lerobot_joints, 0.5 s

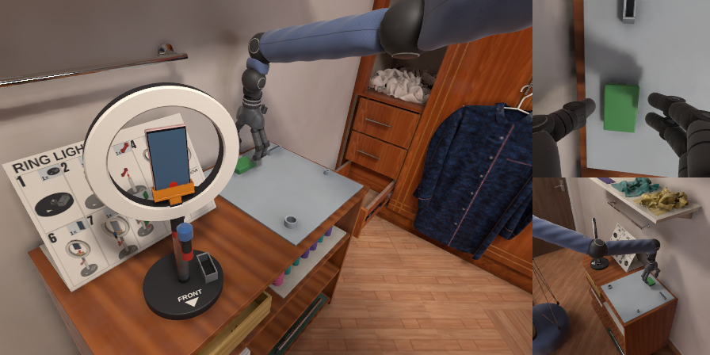R joints 59 43 -65 43 -71 -17 -92, 890 -631 73, 6 -1 -100, -99 11 -7, 71, tips 0 -47 177, 15 46 178, -15 46 178. Torso joints 855. Base. Camera 305 154 617, 44 -70 -56, -82 -57 7
{"j1.pos": 59.4, "j2.pos": 43.1, "j3.pos": -65.4, "j4.pos": 43.0, "j5.pos": -71.0, "j6.pos": -17.1, "j7.pos": -91.9, "grip.pos": 47, "thumb_x.pos": 0.0, "thumb_y.pos": -47.4, "thumb_z.pos": 176.6, "index_x.pos": 15.2, "index_y.pos": 46.4, "index_z.pos": 178.2, "middle_x.pos": -15.2, "middle_y.pos": 46.3, "middle_z.pos": 178.1, "t1.pos": 854.7, "forward.pos": 0.0, "left.pos": 0.0, "turn_left.pos": 0.0}

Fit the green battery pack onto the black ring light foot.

{"j1.pos": 59.0, "j2.pos": 41.6, "j3.pos": -66.0, "j4.pos": 40.0, "j5.pos": -69.4, "j6.pos": -16.5, "j7.pos": -93.6, "grip.pos": 47, "thumb_x.pos": 0.0, "thumb_y.pos": -47.7, "thumb_z.pos": 176.7, "index_x.pos": 15.2, "index_y.pos": 46.6, "index_z.pos": 178.1, "middle_x.pos": -15.2, "middle_y.pos": 47.0, "middle_z.pos": 178.1, "t1.pos": 854.6, "forward.pos": 0.0, "left.pos": 0.0, "turn_left.pos": 0.0}
